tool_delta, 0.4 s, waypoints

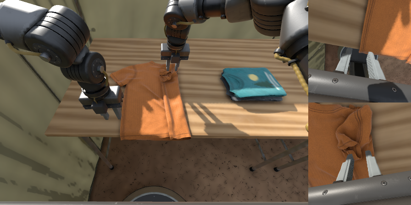R 83 430 538, 0 99 17, 100 0 -1, 27. L -142 420 271, 9 100 0, 100 -9 0, 34. Base. Head 0 52. Camera 1292, 0 79 61, 100 0 0

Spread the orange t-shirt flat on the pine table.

R495501535 L500500500500500500501 B500500500 E500499
